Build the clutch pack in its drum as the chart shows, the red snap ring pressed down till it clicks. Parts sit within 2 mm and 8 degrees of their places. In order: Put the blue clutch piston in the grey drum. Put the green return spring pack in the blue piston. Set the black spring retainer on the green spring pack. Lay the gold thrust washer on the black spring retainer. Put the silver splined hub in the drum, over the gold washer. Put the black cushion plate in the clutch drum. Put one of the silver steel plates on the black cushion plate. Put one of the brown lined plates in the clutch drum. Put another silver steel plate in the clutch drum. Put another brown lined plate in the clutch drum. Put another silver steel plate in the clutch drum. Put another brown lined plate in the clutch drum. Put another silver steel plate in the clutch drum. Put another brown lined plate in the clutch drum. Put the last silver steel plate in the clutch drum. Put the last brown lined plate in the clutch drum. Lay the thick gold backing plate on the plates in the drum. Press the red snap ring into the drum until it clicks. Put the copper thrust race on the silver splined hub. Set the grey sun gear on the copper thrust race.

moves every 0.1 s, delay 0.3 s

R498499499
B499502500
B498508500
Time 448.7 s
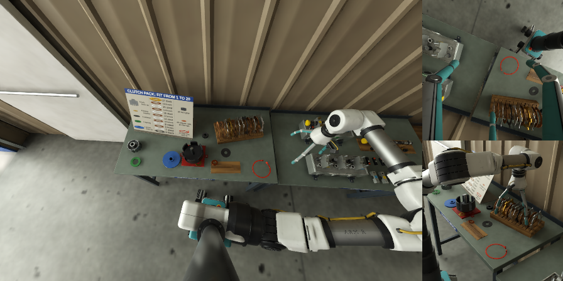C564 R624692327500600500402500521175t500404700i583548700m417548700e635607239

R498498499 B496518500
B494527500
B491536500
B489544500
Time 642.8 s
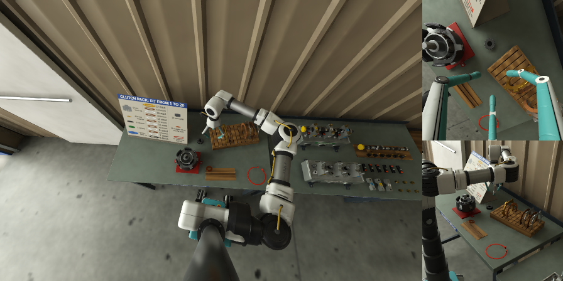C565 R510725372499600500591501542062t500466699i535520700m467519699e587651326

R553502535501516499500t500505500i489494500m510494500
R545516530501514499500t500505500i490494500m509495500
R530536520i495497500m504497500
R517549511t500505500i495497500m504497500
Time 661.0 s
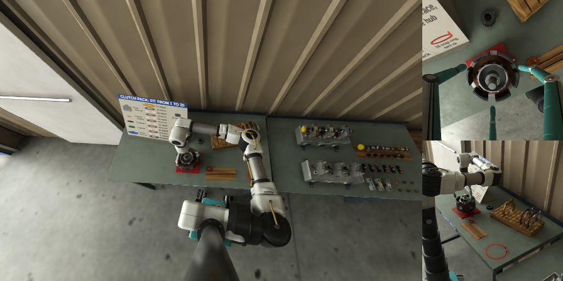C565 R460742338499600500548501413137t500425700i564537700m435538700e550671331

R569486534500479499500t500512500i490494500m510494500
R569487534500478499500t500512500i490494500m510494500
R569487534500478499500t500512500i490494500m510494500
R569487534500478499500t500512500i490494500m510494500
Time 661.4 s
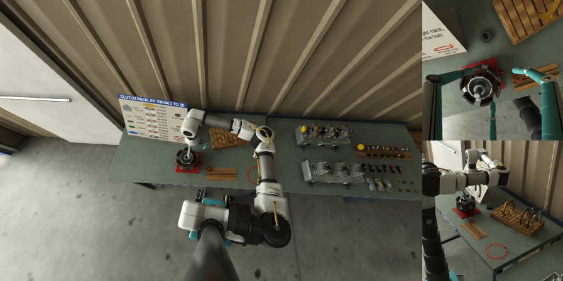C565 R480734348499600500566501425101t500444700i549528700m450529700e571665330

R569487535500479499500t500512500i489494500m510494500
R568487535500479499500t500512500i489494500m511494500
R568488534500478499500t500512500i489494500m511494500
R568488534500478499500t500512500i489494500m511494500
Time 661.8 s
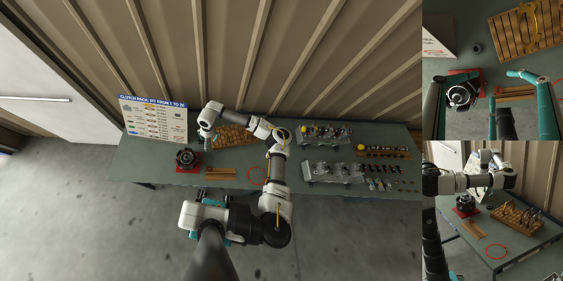C565 R501730358499600500581501442070t500460700i536521700m463521700e586661326

R569487534500478500500t500513500i489494500m511494500
R569487535500478500500t500506500i490494500m511494500
R569487535500478500500t500505500i495497500m505497500
R568487534501478499500m501499499
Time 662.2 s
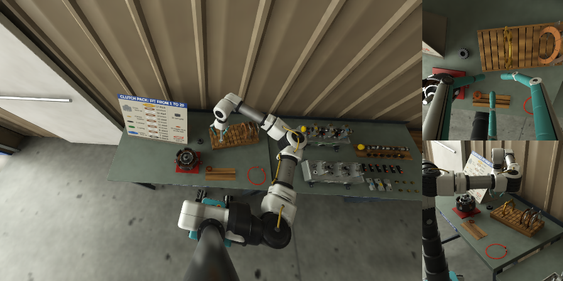C565 R522727369500600500592500461038t500477700i522513700m477514700e598659320

R568487534501478499500t500507498i494497498m506496498
R568487534501478499500t500500499i499499500m502499500
R568487534500478499500t500498500
R567491534500479499500t500497501i502501501
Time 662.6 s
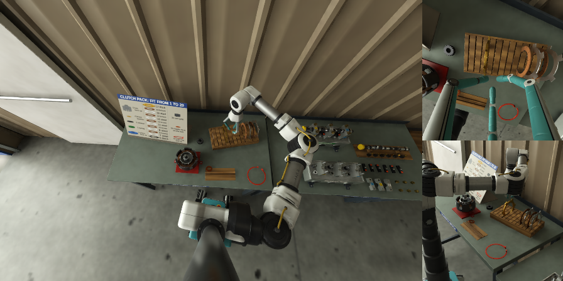C565 R540724378499600499598501480022t500483700i515509700m484510700e604657317

R563500531500480499500
R546522523501485500500
R528543513t500502500i498499500m502498500
R511553505t500503499i496498499m504498499
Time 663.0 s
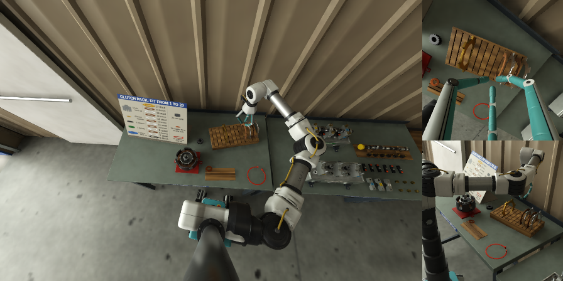C565 R561720389500600500600500503019t500484699i514508700m486508699e608654314

R503552501t500506498i491495497m509495497
R500543499t500501500i499499500m501499500
R499536499500500499500t500503500i496498499m504498499
R499530499t500498502i504503502m496502502
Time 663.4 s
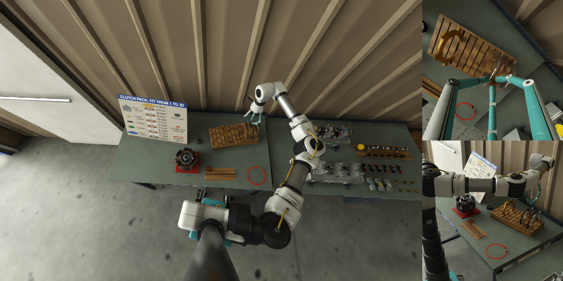C565 R573732395499600500599501516013t500486699i511506699m489507699e609660313

R498525499t500499501
Ri504502501
R497508499
hold
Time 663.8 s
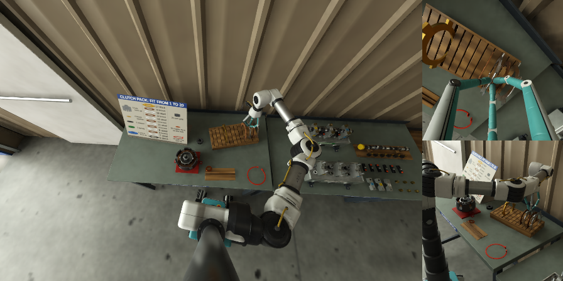C565 R573743395500600500599500516010t500487699i509506699m491505699e608665313

hold
hold
hold
Rt500503500i498499500m503498500
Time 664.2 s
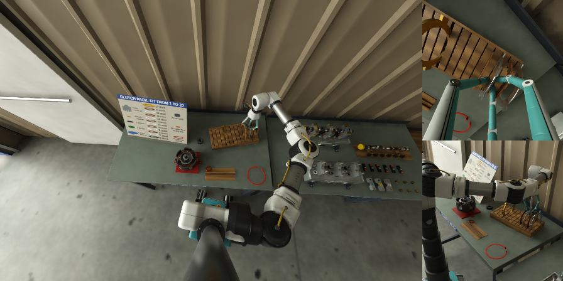C565 R573747395500600500599500516014t500487700i512507699m489507700e607666313

Rt500505500i496498500m505497500
Rt500505500i496498500
Rt500505500i496498500m505497500
Rt500505500i496498500m505497500
Rt500505500i496497500
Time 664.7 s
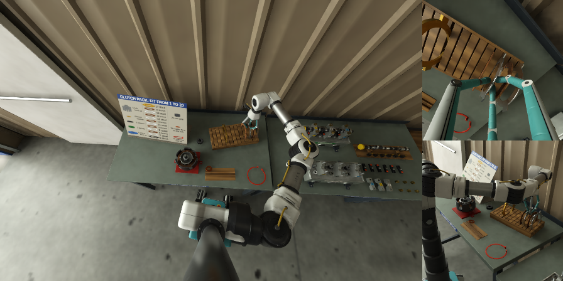C565 R572747395500600500599500516006t500491700i509505699m492504700e607666313

Rt500502499i499499499m502499499
Rt500505497i494496497m507496496
Rt500509496i489494495m512493494
Rt500510496i488493495m513492494
